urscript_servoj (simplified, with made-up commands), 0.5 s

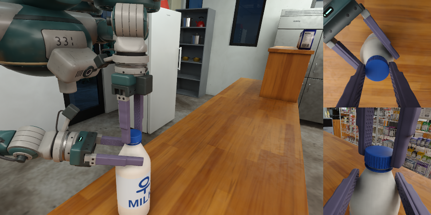R joints 4 29 -32 105 55 -13 150, 410 -32 1130, 73 66 -17, 67 -74 0, 60. L joints 89 -13 -84 40 -95 94 -119, 402 -38 1182, 0 0 -100, -15 99 0, 39. Torso joints 779. Camera 656 -317 1387, -50 79 -36, 83 55 3
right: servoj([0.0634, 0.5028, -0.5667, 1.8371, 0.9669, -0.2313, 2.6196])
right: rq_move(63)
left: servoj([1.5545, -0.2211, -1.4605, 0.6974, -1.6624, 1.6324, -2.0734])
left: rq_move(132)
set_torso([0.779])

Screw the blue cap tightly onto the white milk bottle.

right: servoj([0.0694, 0.5172, -0.5782, 1.8389, 0.9829, -0.2302, 2.6187])
right: rq_move(82)
left: servoj([1.5522, -0.2158, -1.4700, 0.7086, -1.6578, 1.6274, -2.3442])
left: rq_move(157)
